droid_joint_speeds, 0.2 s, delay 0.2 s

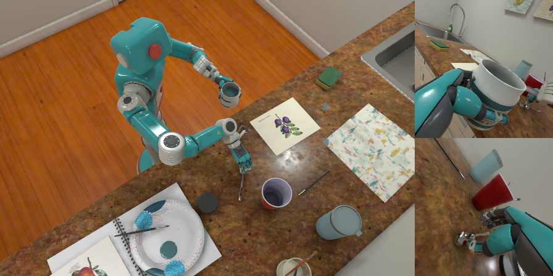R joints 106 45 -109 93 41 -86 101, 461 -245 44, 21 -24 -95, 66 -68 32, 34, tips 10 9 82, 14 54 83, 3 52 83, -8 53 80, -18 50 72. L joints 40 31 -39 135 16 -58 118, 368 -8 117, 32 -93 -19, -95 -32 0, 63, tips 9 8 81, 13 -69 82, 2 -67 84, -8 -68 81, -19 -69 67. Torso joints 327. Camera 391 -631 1028, -7 43 -90, 99 17 0

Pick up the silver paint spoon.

[0.04, 0.45, 0.04, 0.03, 0.15, 0.78, -0.79, 0.68, 0.000, 0.017, -0.005, 0.000, -0.004, -0.003, 0.000, -0.005, 0.001, 0.000, -0.005, 0.000, 0.000, -0.009, 0.002, 0.00, 0.00, 0.00, 0.00, 0.00, 0.00, 0.00, 0.19, 0.000, 0.000, 0.000, 0.000, 0.000, 0.000, 0.000, 0.000, 0.000, 0.000, 0.000, 0.000, 0.000, 0.000, 0.000, 0.000]
